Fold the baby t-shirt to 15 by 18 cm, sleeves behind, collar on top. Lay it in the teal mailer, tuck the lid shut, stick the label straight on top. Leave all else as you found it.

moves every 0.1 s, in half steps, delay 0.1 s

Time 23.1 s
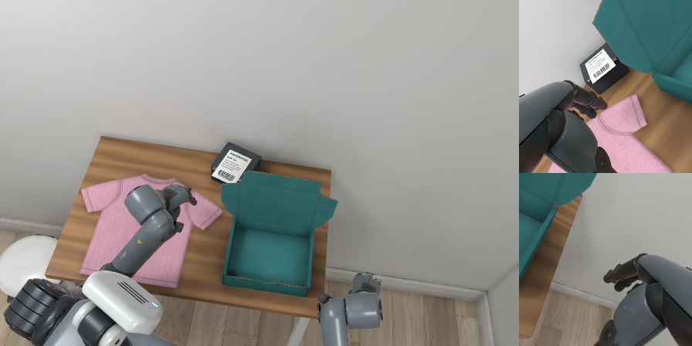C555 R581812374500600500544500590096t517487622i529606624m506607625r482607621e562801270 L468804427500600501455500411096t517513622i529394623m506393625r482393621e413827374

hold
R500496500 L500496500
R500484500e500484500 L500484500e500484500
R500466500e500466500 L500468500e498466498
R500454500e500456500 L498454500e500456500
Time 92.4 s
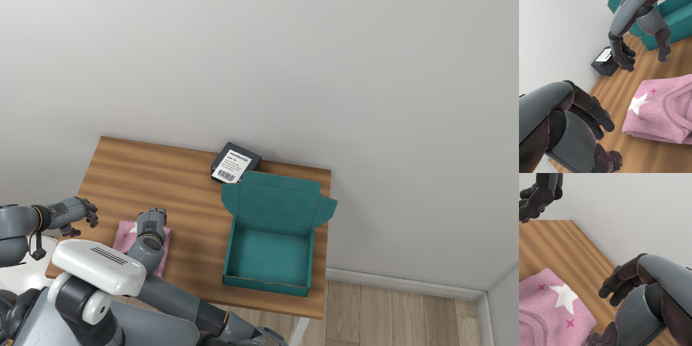C555 R450809415504597523490477597046t517515623i526578625m506578624r485578621e523800338 L407803417511598518424520438025t517474624i525433625m506432625r486432621e327723335

R490496528489504502500e493478543 L482492515490520508500e504486519
R489498530489506504500e492476545 L482490515490522508500e505492524
R488496534487508503500e491470549 L480488516490524508500e503500525
R488496534487508503500e489466549 L480486516490526506500e502506527
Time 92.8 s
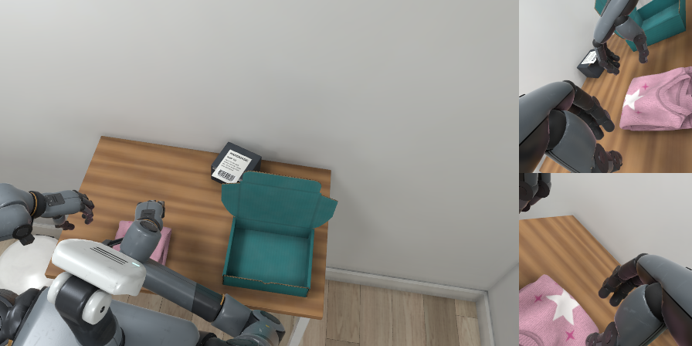C555 R447808422503599513495487599046t517515623i526578625m506578624r485578621e521793350 L402801420507599509413511451025t517474624i525433625m506432625r486432621e328722341

R486498534489506504500e492466545 L481488514490526506500e502506527
R487498532489506504500e493466541 L483492513492524507500e504504528
R490498528491506504500e494468538 L483494513494522507500e505500526
R491498525493506503500e493472531 L483494511494518507500
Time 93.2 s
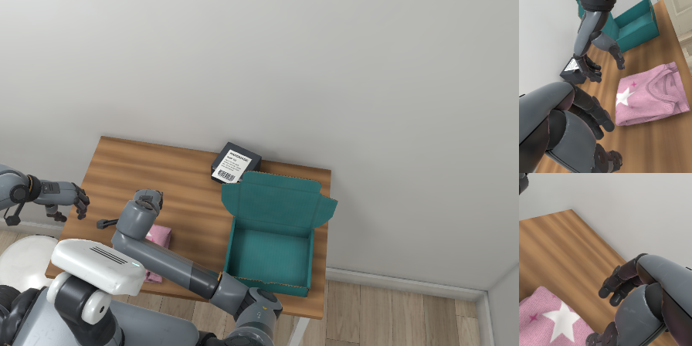C555 R444808429501600504500496600046t517515623i526578625m506578624r485578621e519786359 L398799423503600503405504468025t517474624i525433625m506432625r486432621e329723346

R491498521493504503500e491478525 L486494509497516505500
R495498513e495488513
hold
hold
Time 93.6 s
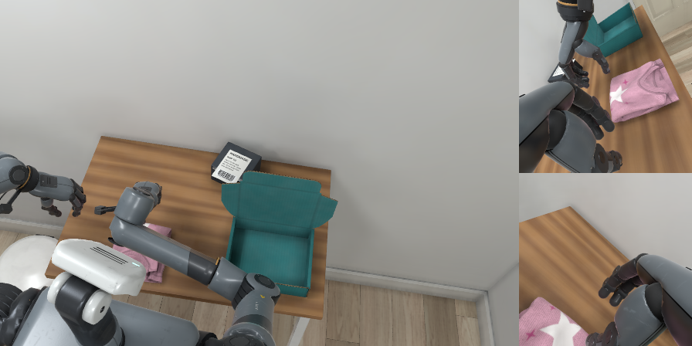C555 R443808433500600500503500600046t517515623i526578625m506578624r485578621e518783362 L395798425500600501403500477025t517474624i525433625m506432625r486432621e330721349

hold
R498508500500502500500t500504500i500497500m500498500r500497500 L500500500
R498516502500504500500t500506500i500495500m500495500r500495500
R497522503500506500500
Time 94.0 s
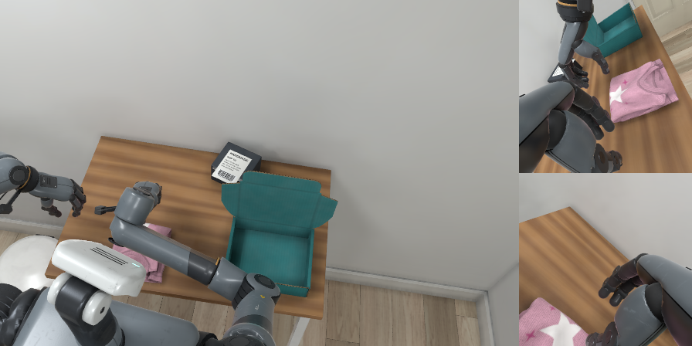C555 R443809433500600500504500600043t517517623i526577625m506577624r485577621e517783362 L396798425500600500403500477025t517474624i525433625m506432625r486432621e330721349

R497524503500506500500t500504500i500495500m500496500r500495500
R495526503500506500500t500501500i500498500m500500501
R495528503500504500500t501508499i500495499m500498500
R497528503500504500500t500499500i500499500m500499500
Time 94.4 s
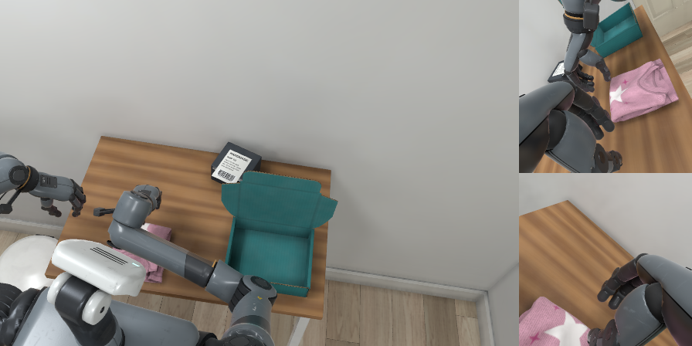C555 R442814434500600500508500600035t517521623i526572625m506573625r485571621e515785361 L395798425500600500403500477025t517474624i525433625m506432625r486432621e330721349

R497528503500506500500t500506499i500495499m500497499
R498528502t500498501i500501501m500498500
R498528500500502500500t500503500i500499500m500499500
R500526500t500497501i500502501
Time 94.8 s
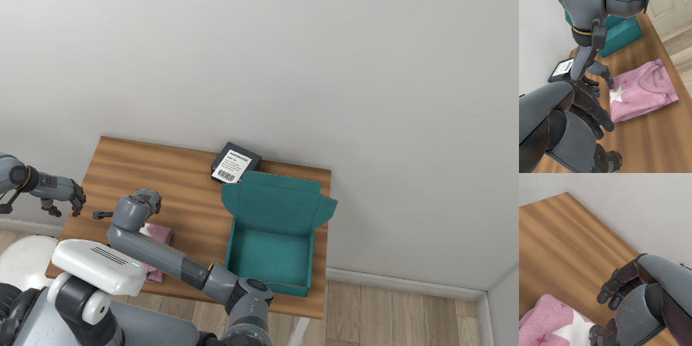C555 R441821434500600500511500599029t517525623i526569625m506571624r485571621e514786360 L395798425500600500403500477025t517474624i525433625m506432625r486432621e330721349

R500524500t500498500i500501500
R500524500
R500522500t500499500
R500520500e502500500
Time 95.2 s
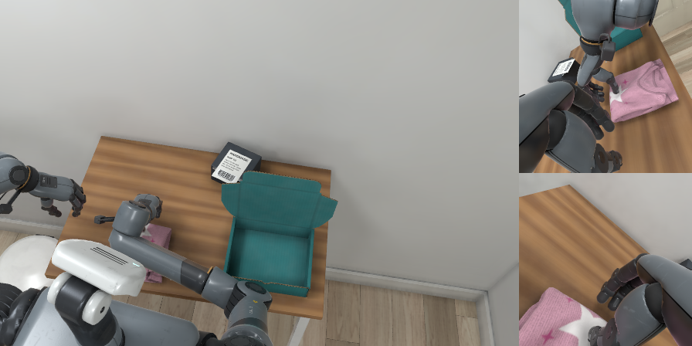C555 R441826434500600500512500599031t517523623i526570625m506571624r485571621e514787359 L395798425500600500403500477025t517474624i525433625m506432625r486432621e330721349

R500518500e502498500
R500514500
R500512500
R500510500
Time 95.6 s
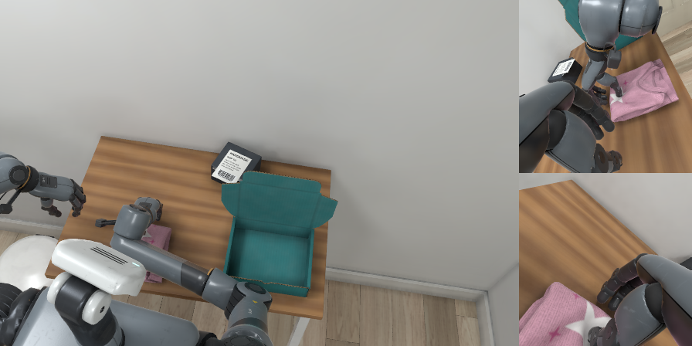C555 R441830434500600500512500599031t517523623i526570625m506571624r485571621e514787359 L395798425500600500403500477025t517474624i525433625m506432625r486432621e330720349

R500510500
hold
hold
R500502498i500499500
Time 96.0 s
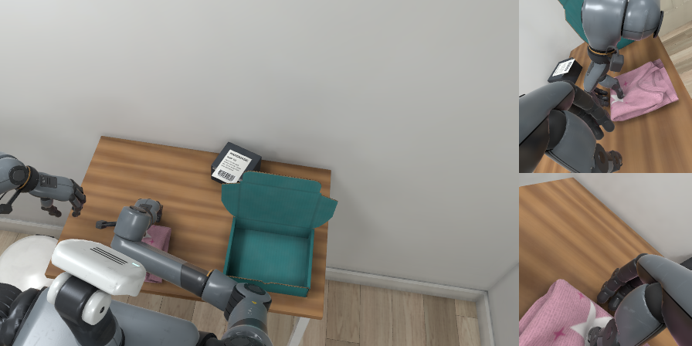C555 R441831434500600500512500599031t517523623i526570625m506571624r485571621e513787358 L395798425500600501403500477025t517474624i525433625m506432625r486432621e330720349

R501504496t500505500i500495500m500495500r500495500
R500504492
hold
Rt501503500i500497500m500499500r501494500
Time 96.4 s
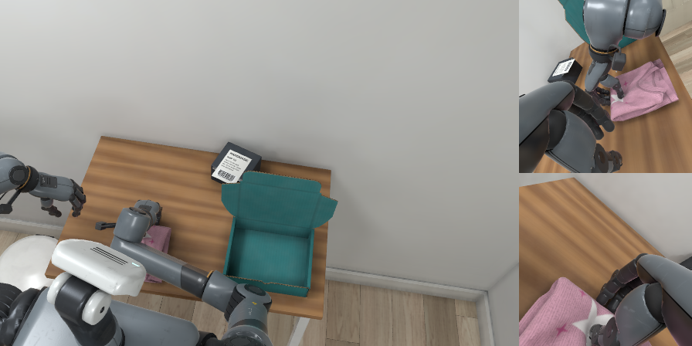C555 R441831433500600500512500599022t516527623i525566625m506566624r486566621e514788358 L395798425500600501403500477025t517474624i525433625m506432625r486432621e330720349

Rt501509498i500494498m500498499r501494500
Rt502513497i499492498m500497499
Rt501513497i499493498m500496499r500497500
R501502496t502517494i499491497m500494498r500498500
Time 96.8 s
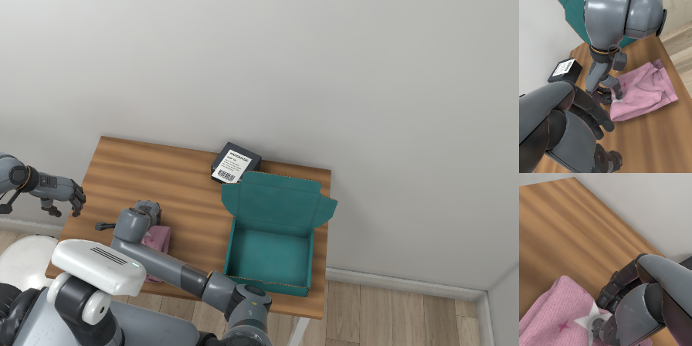C555 R441831433500600500512500599008t518537621i525559623m506563624r486561621e514788358 L395798425500600500403500477025t517474624i525433625m506432625r486432621e330720349

R500500492t502518493i499489496m500493498r500498500
Ri499490497r500497500
R500502498t502513495i499491497
Rt501511496r500497500
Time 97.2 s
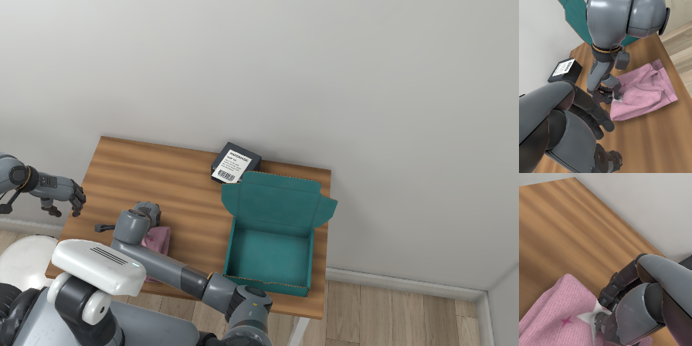C555 R441831432500600500512500599001t518541620i524557623m506560623r486558621e514788357 L395798425500600501403500477025t517474624i525433625m506432625r486432621e330720349

Rt501509497i499492498m500497500
Rr500498500
R500500498t502517493i499488496m500494499
R501500496t502519492i499487495m500494498r500498500
Rt503520492i499486495m500494498
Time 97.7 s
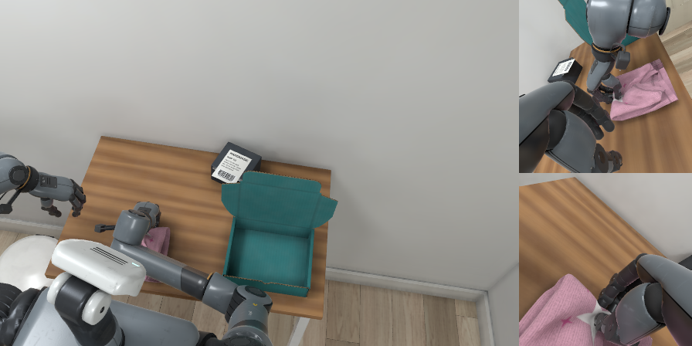C555 R441831432500600500512500599001t517540621i524557624m506558623r487556621e514788357 L395798425500600500403500477025t517474624i525433625m506432625r486432621e330720349

Rt503520491m500493497r500498500
R500502500t503521491i499485494
Rr500498500
hold
R500498498
R500492498498500500500i499484494
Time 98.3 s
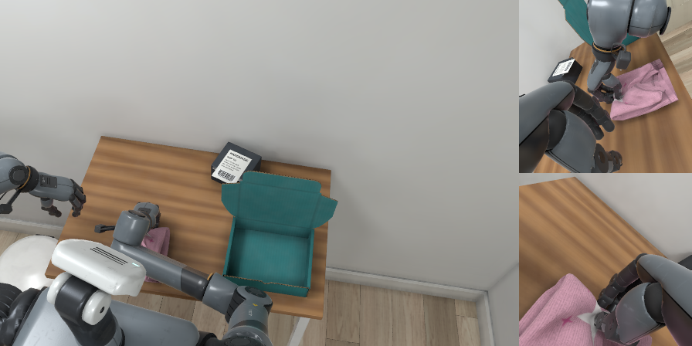C555 R441831432500600500512500599000t517541621i524557624m506558624r487553621e514788357 L395798425500600501403500477025t517474624i525433625m506432625r486432621e330720349

R501486496496500501500m500492497
R499480496496500501500
R499478494494500501500t503522490r500499500
R498476491494500501500i499484493m500492497
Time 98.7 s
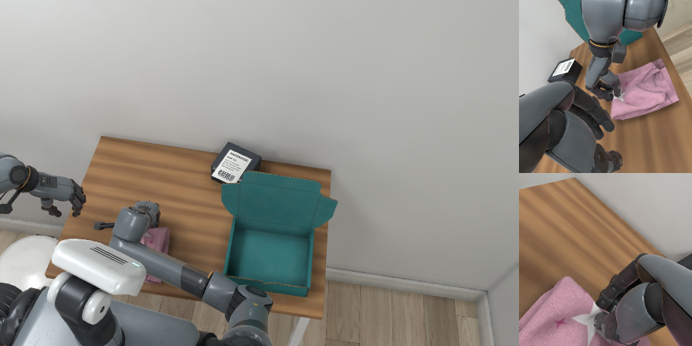C555 R441828431500600497512503599000t517540622i524556625m506558624r487552621e514788357 L395798425500600500403500477025t517474624i525433625m506432625r486432621e330720349

R498474491494500501500t503523490
R498472489492500500500
R499472485492500500500r500499500
R498472483491500502500i499483493e500492508
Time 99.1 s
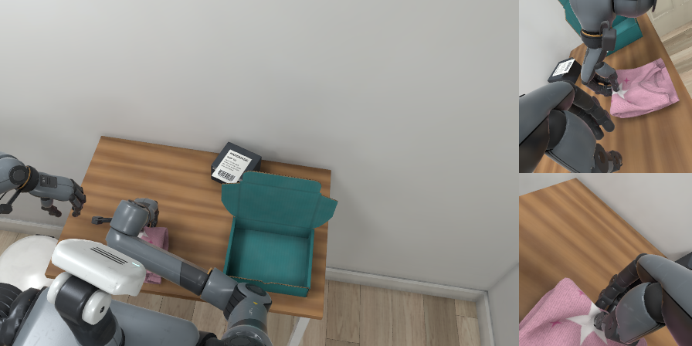C555 R440821428499600490512510599000t517540622i524556625m506558624r487552621e513787358 L395798425500600500403500477025t517474624i525433625m506432625r486432621e330720349

R498472483489500502500e505486515
R499470484490500500500m500491496e510478521
R499472484492500500500e513474523
R498474483494500501500t503524489e514474521
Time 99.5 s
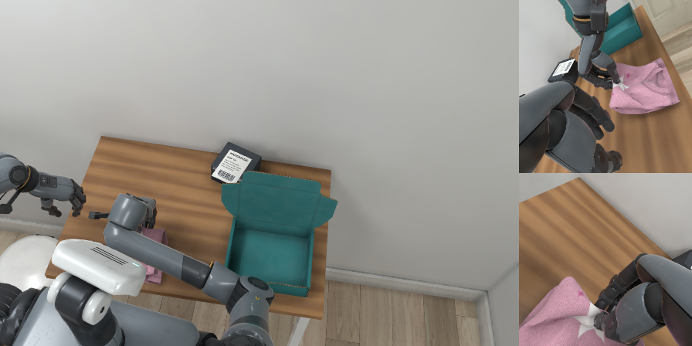C555 R440815424498599484512516598000t517540622i524556625m506557624r487551621e515783362 L395798425500600500403500477025t517474624i525433625m506432625r486432621e330720349

R497478485494500501500e510478519
R499480487492500500500e507482514
R500488492e504488509
R501496496
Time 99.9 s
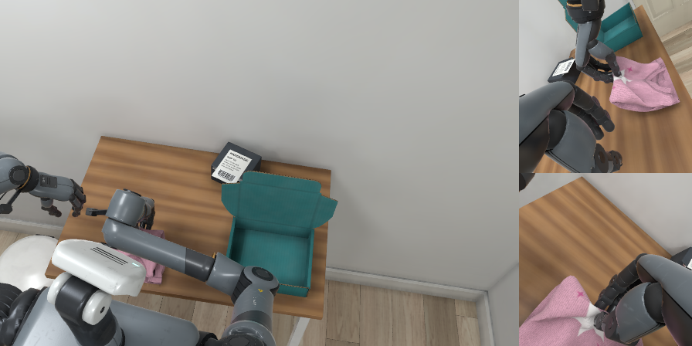C555 R439811421498598479512521597000t517540622i524556625m506557624r487551621e517779365 L395798425500600500403500477025t517474624i525433625m506432625r486432621e330721349

hold
hold
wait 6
R498492491502500500500
R498482483504500501500e511490506
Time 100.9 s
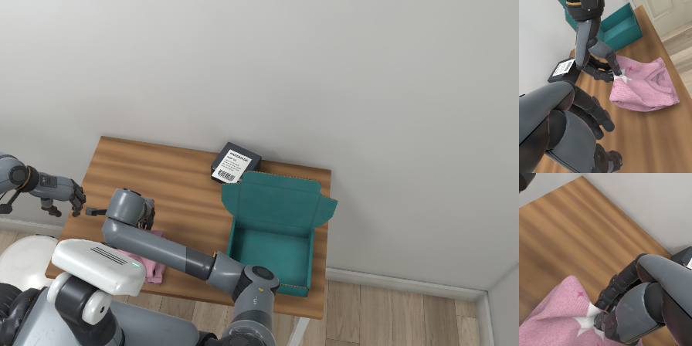C555 R439811420498598479512521597000t517540622i524556625m506557624r487551621e517779366 L395798425500600500403500477025t517474624i525433625m506432625r486432621e330721349

R499478477506500499500e519478514
R497476477508498500500e521472517
R497472475508498500500e517470516
R497470475507500497500e510480510
